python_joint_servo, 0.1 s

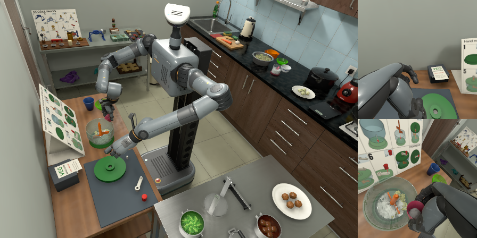R joints 56 32 -59 100 -129 113 -34, 450 -10 960, -1 30 -95, 22 -93 -30, 32, tips 17 20 124, 26 71 125, 6 67 125, -14 42 56. L joints 99 106 -123 116 -109 18 -106, 516 302 1026, 18 -45 -88, -93 -36 0, 21, tips 17 -20 107, 26 -72 109, 6 -44 75, -13 -40 66. Torso joints 733. Base. Camera 697 1022 1892, -45 -60 -66, -86 50 12
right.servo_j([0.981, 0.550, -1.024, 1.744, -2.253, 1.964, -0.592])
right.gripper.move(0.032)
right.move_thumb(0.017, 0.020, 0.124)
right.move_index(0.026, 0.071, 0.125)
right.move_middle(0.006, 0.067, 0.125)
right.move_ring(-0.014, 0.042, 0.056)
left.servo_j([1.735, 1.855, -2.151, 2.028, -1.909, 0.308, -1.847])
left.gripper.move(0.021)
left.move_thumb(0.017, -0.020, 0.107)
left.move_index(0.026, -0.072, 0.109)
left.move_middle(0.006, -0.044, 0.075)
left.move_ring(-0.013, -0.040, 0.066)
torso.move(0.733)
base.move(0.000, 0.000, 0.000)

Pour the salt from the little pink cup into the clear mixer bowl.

right.servo_j([1.081, 0.473, -1.118, 1.615, -2.149, 1.905, -0.488])
right.gripper.move(0.018)
right.move_thumb(0.018, 0.036, 0.121)
right.move_index(0.025, 0.061, 0.123)
right.move_middle(0.006, 0.060, 0.122)
right.move_ring(-0.013, 0.042, 0.056)
left.servo_j([1.737, 1.857, -2.150, 2.031, -1.906, 0.312, -1.850])
left.move_thumb(0.017, -0.021, 0.108)
left.move_index(0.026, -0.072, 0.108)
left.move_ring(-0.013, -0.041, 0.066)
torso.move(0.732)
